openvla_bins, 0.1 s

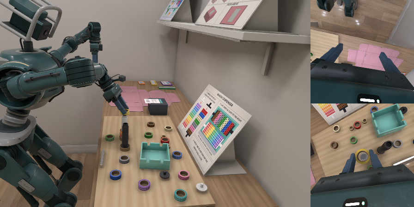R -144 29 1063, 52 82 25, -9 34 -93, 41. L -371 -252 1399, -7 93 36, -16 -36 92, 110. Base. Camera 581, 7 -93 -36

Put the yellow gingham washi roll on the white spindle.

128 134 130 128 128 128 76 128 128 128 128 128 128 255 128 128 128
